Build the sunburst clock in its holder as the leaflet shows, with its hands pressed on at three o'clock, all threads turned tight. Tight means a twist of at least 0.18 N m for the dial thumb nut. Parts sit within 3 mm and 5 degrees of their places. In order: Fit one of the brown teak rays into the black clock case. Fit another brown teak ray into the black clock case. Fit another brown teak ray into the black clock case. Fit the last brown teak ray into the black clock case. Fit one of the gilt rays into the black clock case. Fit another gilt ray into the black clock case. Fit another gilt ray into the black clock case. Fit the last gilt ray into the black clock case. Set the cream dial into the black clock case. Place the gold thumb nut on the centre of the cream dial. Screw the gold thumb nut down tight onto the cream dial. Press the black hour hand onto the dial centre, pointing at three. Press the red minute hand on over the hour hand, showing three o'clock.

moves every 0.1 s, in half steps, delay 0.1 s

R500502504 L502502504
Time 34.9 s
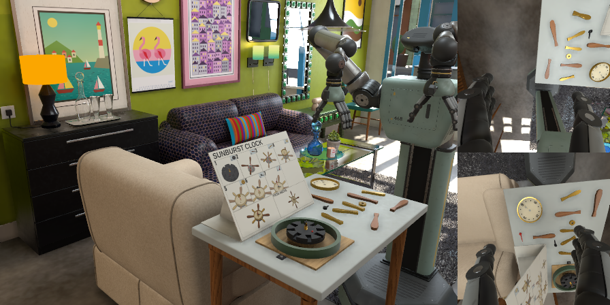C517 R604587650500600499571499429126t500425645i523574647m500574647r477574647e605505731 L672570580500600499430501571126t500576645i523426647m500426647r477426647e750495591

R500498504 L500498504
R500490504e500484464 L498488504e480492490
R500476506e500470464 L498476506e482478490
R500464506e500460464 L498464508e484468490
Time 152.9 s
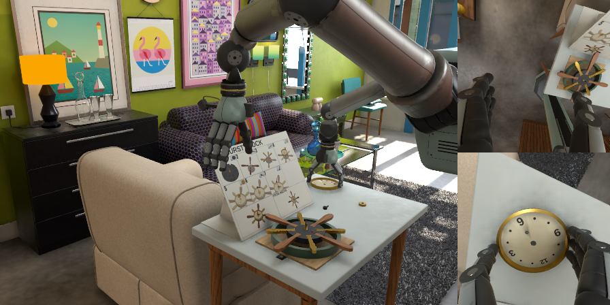C517 R605653659500600500595500468119t500431645i523563647m500567647r477563647e654540618 L503570486500600500557500582126t500576645i523426647m500426647r477426647e531484418

R498448480500512500500
R495442456500524500500
R491442430500538500500
R487450410500550500500
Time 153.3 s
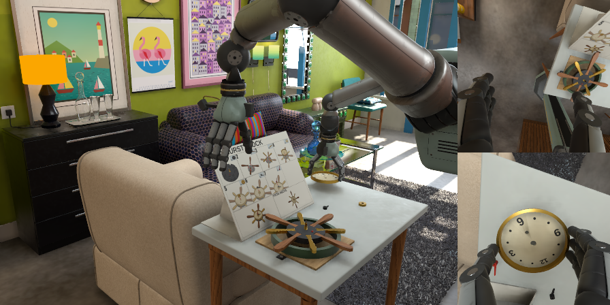C517 R604644655500600500591500459119t500431645i523563647m500567647r477563647e660534620 L503570486500600500557500582126t500576645i523426647m500426647r477426647e531484418

R485458400500556500500
R481468396500556500500
R479474396498556500500
R477478394498558500500
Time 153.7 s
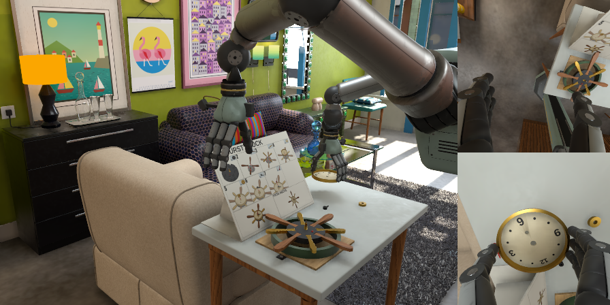C517 R600635631499600501564501423119t500431645i523563647m500567647r477563647e666532621 L503570486500600500557500582126t500576645i523426647m500426647r477426647e531484418

R475480394500556500500
R471482390500556500500e456498493 Le498500506
R469484390498556500500e444484491
R465488392498556500500e432478485 Le498500506
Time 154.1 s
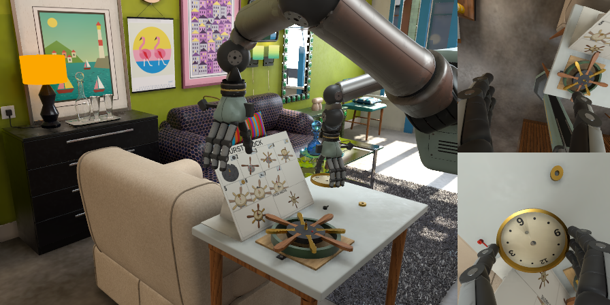C517 R593631608499600501527501404119t500431645i523563647m500567647r477563647e662532620 L503570486500600500557500582126t500576645i523426647m500426647r477426647e531484418

R463490394498554500500e426490479 Le498500506
R461492395500552500500e422494475
R459496395500554500500e416492467 Le498500506
R457496397498554500500e415496461
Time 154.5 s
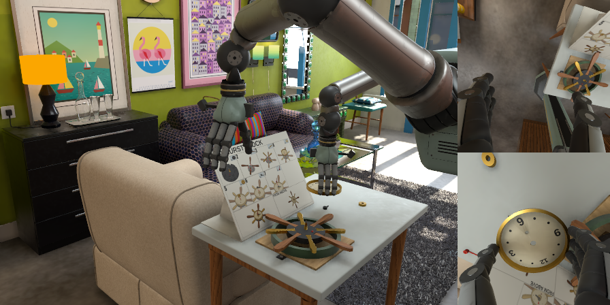C517 R584629585500600501486501401119t500431645i523563647m500567647r477563647e647529616 L502571486500600500557500582126t500576645i523426647m500426647r477426647e531485418

R457496399498554500500e415492455
R457498399500556500500e415500451
R455498401500558502500e417498441 Le498502504
R457498405500558502500e423494439
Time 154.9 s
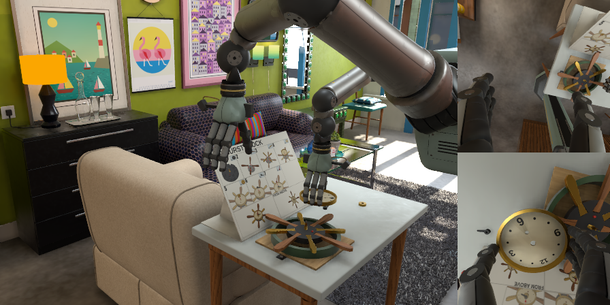C517 R574629562500600500447500415119t500431645i523563647m500567647r477563647e628528607 L502571486500600500557500582126t500576645i523426647m500426647r477426647e531485418

R457498407500558502500e429506437
R459502411498558500500e435510435
R463502418498554500500e441502433 Le498498506
R471504436500542502500e457504445
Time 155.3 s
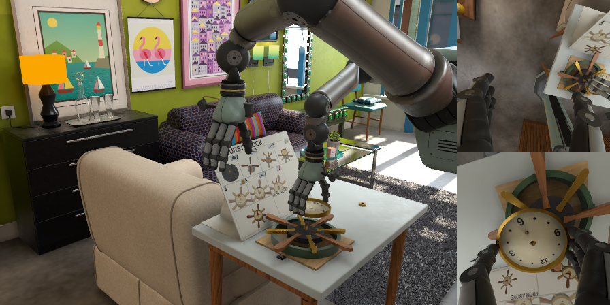C517 R564629542500600500416500445119t500431645i523563647m500567647r477563647e612529593 L502570486500600500557500582126t500576645i523426647m500426647r477426647e531484418

R483512458500526502500e474518466
R492508480500514502500e486514482
R500508494e492508492
R502504500
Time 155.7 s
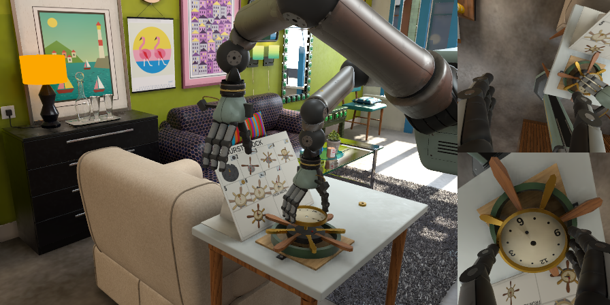C517 R560632534500600500408500461119t500431645i523563647m500567647r477563647e605530584 L502570486500600500557500582126t500576645i523426647m500426647r477426647e531484418

R502502502
R502502500
hold
R504500500
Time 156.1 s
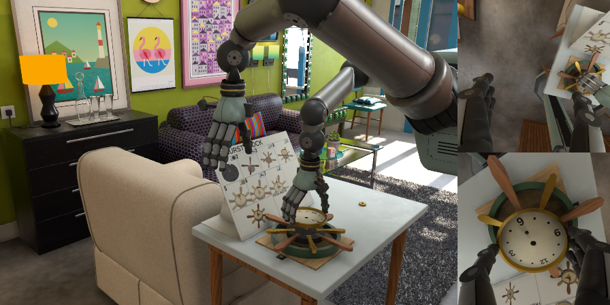C517 R560633535499600500408500461119t500431645i523563647m500567647r477563647e605531584 L502570486500600500557500582126t500576645i523426647m500426647r477426647e531485418

hold
hold
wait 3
R504498502
hold
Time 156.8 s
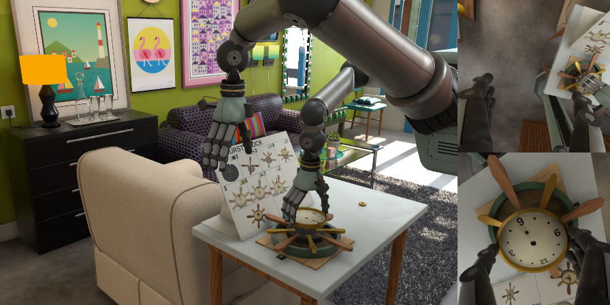C517 R560633535499600500408499461119t500431645i523563647m500567647r477563647e605531584 L502570486500600500557500582126t500576645i523426647m500426647r477426647e531485418

hold
hold
R502500502
R502502502498502500500
R502510502
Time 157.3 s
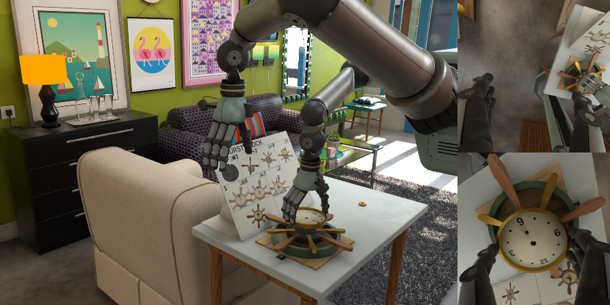C517 R560633535499600500408499461119t500431645i523563647m500567647r477563647e605531584 L502570486500600500557500582126t500576645i523426647m500426647r477426647e531485418

R502516502500500500500
R502520500
R504518498
R504512500
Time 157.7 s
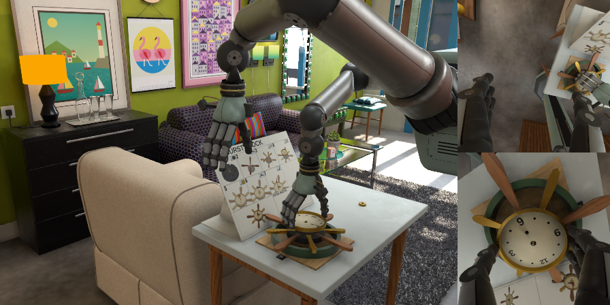C517 R560637535499600500408499462119t500431645i523563647m500567647r477563647e605534584 L502570486500600500557500582126t500576645i523426647m500426647r477426647e531485418

R502504500
R502502500
hold
hold
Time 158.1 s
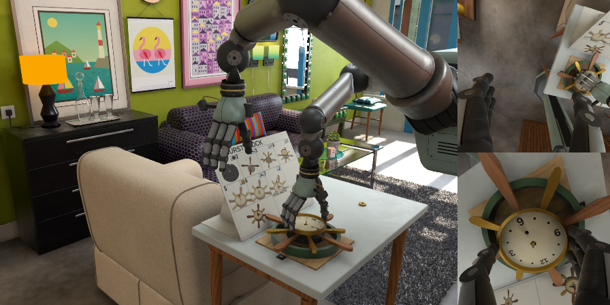C517 R560639535500600500408500462119t500431645i523563647m500567647r477563647e605535584 L502570486500600500557500582126t500576645i523426647m500426647r477426647e531485418

hold
Rm500496501
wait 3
R502502500
R502506500
R504508500
R504508500
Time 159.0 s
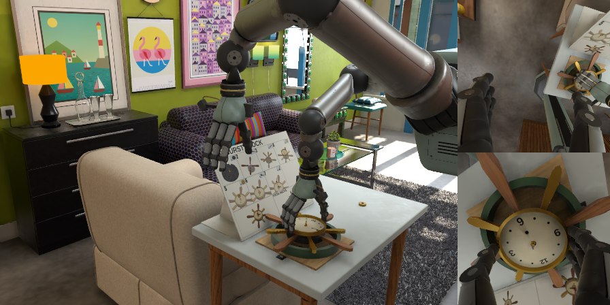C517 R560640535500600500408500462119t500431645i523563647m500567647r477563647e604536583 L502570486500600500557500582126t500576645i523426647m500426647r477426647e531485418

R502508500
R502506500
R504504500
hold
